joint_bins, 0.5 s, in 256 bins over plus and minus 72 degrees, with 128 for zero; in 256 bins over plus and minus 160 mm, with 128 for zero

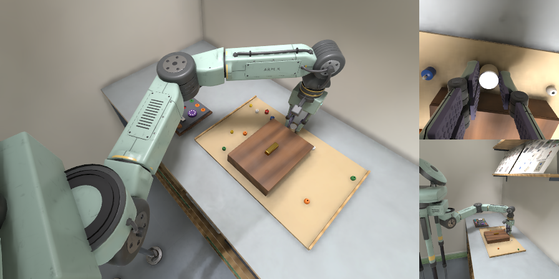R joints -43 98 87 81 -97 -94 -53, 812 18 42, 0 0 -100, 24 -97 0, 23. Torso joints 592. Base. Camera 330 -181 587, 32 48 -81, 81 -59 -3

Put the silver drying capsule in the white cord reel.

128 133 122 126 124 121 129 0 128 128 128 128
